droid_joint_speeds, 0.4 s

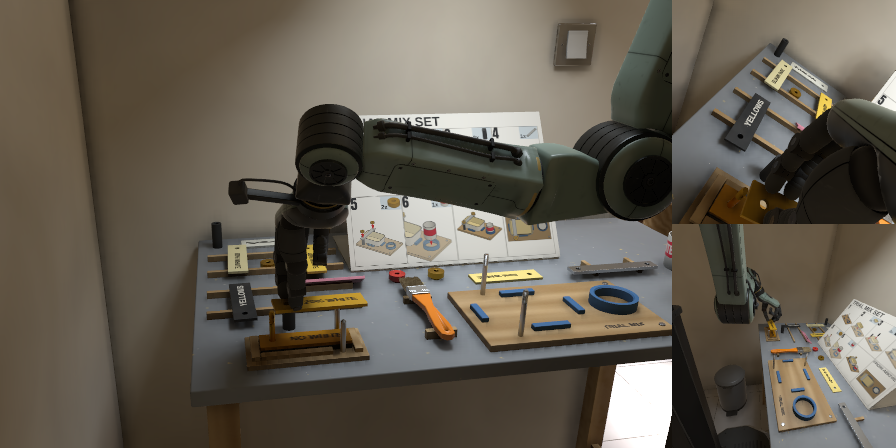R joints -86 9 93 -37 -96 83, 236 469 99, 0 5 -100, 100 -3 0, 15, tips 18 38 149, 31 70 150, 9 76 150, -14 52 67. Torso joints 824. Base. Camera -542 558 472, 93 -17 -33, -18 -98 1

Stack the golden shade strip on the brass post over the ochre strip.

[0.02, 0.04, -0.06, 0.02, 0.01, 0.04, 0.99, 0.000, 0.000, 0.000, 0.000, 0.000, 0.000, 0.000, 0.000, 0.000, 0.000, 0.000, 0.000, 0.000, 0.000, 0.000, 0.000]
